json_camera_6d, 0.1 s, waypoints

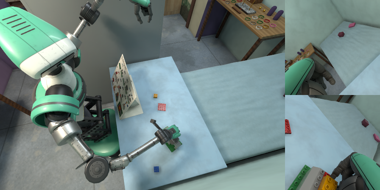R 184 256 887, 3 53 85, 83 -49 27, 15, tips 15 24 124, 15 65 125, 6 45 63, -10 43 56, -22 41 51. L 13 -400 715, 14 50 85, -99 11 10, 14, tips 15 -27 124, 15 -67 125, 7 -43 74, -10 -40 66, -21 -39 60. Base. Camera 1697, -3 -53 -85
{"right": {"position": [0.184, 0.256, 0.887], "rotation": [-0.562, -0.693, 0.452, 0.827, -0.492, 0.274], "gripper": 0.015, "thumb": [0.015, 0.024, 0.124], "index": [0.015, 0.065, 0.125], "middle": [0.006, 0.045, 0.063], "ring": [-0.010, 0.043, 0.056], "little": [-0.022, 0.041, 0.051]}, "left": {"position": [0.013, -0.400, 0.715], "rotation": [0.038, 0.857, -0.514, -0.989, 0.105, 0.101], "gripper": 0.014, "thumb": [0.015, -0.027, 0.124], "index": [0.015, -0.067, 0.125], "middle": [0.007, -0.043, 0.074], "ring": [-0.010, -0.040, 0.066], "little": [-0.021, -0.039, 0.060]}, "base": [0.000, 0.000, 0.000]}

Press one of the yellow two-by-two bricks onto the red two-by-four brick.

{"right": {"position": [0.185, 0.259, 0.892], "rotation": [-0.570, -0.691, 0.444, 0.821, -0.499, 0.277], "gripper": 0.000, "thumb": [0.016, 0.041, 0.120], "index": [0.017, 0.049, 0.121], "middle": [0.006, 0.045, 0.063], "ring": [-0.010, 0.043, 0.056], "little": [-0.021, 0.041, 0.051]}, "left": {"position": [0.015, -0.399, 0.716], "rotation": [0.035, 0.860, -0.509, -0.989, 0.103, 0.105], "gripper": 0.013, "thumb": [0.015, -0.026, 0.124], "index": [0.015, -0.067, 0.125], "middle": [0.006, -0.044, 0.074], "ring": [-0.010, -0.041, 0.065], "little": [-0.021, -0.039, 0.059]}, "base": [0.000, 0.000, -0.001]}
